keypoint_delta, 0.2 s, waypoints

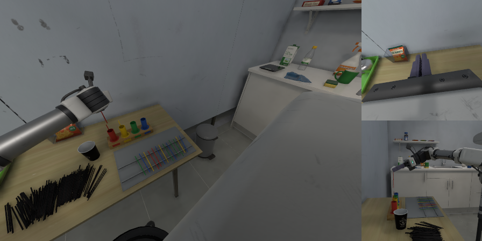R -381 277 471, -56 42 71, 79 0 61, 3. Base. Camera 569, 0 64 77, 100 0 0

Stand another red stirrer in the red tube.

R500513501504500502496500496 B500500500
